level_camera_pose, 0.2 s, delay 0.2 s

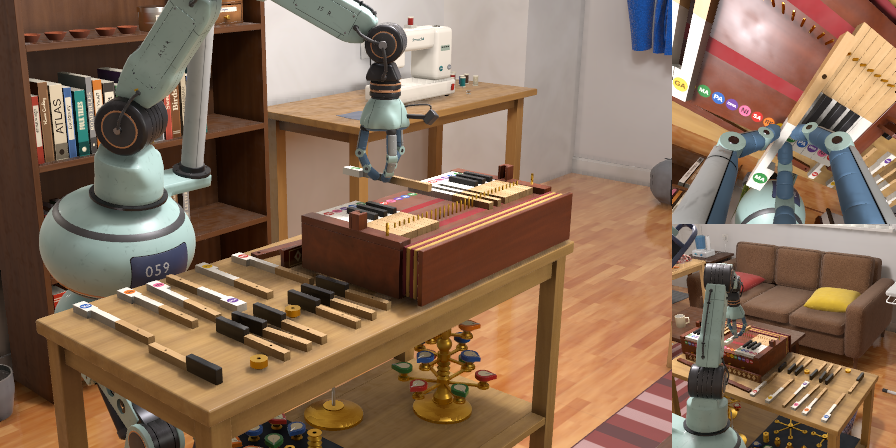R 90 432 1707, -1 100 0, -69 -1 -72, 13, tips 0 -13 147, 13 9 146, -13 9 146. Base. Camera 602, 0 30 95, 100 1 0
R523608677499600500431499428013t500500500i500500500m500500500 B500500500

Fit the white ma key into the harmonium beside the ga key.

R548610691500600500432500427000t500513493i496491496m504491496
